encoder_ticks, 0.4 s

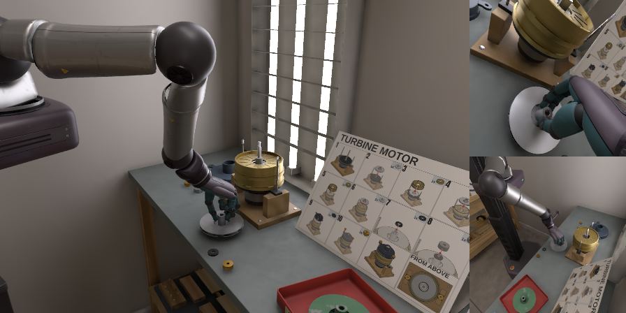R joints 61 91 39 106 20 -52 -57, 473 -161 46, 1 1 -100, 84 -54 0, 15, tips 15 30 124, 23 59 125, 6 61 125, -9 40 61, -21 40 55. Torso joints 901. Base. Camera -192 -754 572, 72 59 -37, 63 -78 -1
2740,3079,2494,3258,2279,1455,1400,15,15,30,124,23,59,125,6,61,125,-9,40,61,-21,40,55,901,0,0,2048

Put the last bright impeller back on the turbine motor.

2766,2908,2567,3374,2427,1467,1349,0,16,43,121,22,53,123,6,54,123,-9,40,58,-21,41,52,904,0,0,2048
